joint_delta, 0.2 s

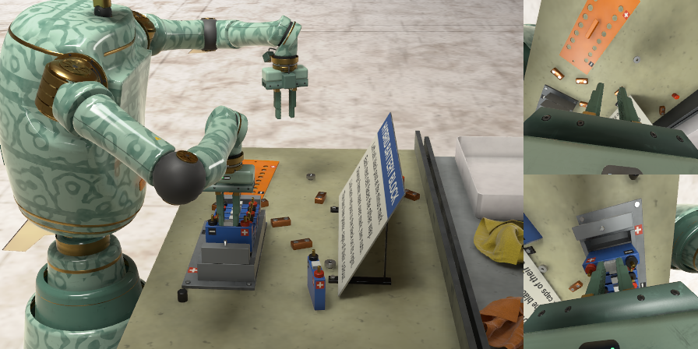R joints 78 38 -88 126 105 -111 33, 372 -124 120, -1 0 -100, -100 -1 1, 20. L joints 74 64 -60 112 125 -123 18, 459 332 212, -1 -1 -100, 93 37 -1, 26. Torso joints 259. Base. Camera 616 -1701 875, -10 92 -38, 99 10 -2

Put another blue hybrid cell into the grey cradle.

R471499498486462515480480 L500501500501500500500500 B500500500
